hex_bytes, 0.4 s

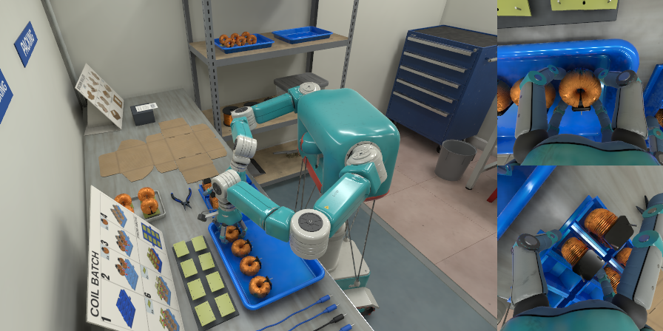R -93 761 866, -32 94 -14, -42 0 91, 74, tips 0 -43 123, 97 0 107, 0 44 123, -97 0 108. L -78 781 702, 0 100 0, -92 0 40, 56, tips 0 36 123, 35 0 123, 0 -34 122, -34 0 123. Base. Camera 1604, -1 58 81, 100 2 0

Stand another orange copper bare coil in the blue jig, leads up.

80080080080080080066B8008008008008008008007F38068008008007FC7FA74E800800800AC9800800800800800800800800800800800800800800800
